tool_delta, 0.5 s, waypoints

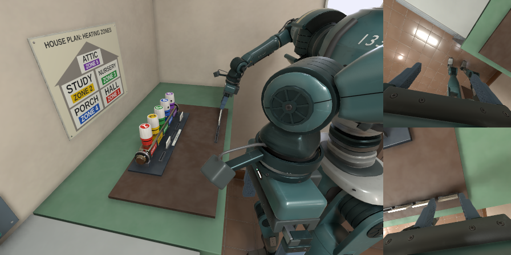R 161 458 930, -26 96 6, 21 0 98, 52. L 106 285 175, 0 100 0, -7 0 100, 110. Base. Camera 520, 0 54 84, 100 0 0

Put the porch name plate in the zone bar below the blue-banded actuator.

R496501517500500499500 B500500500
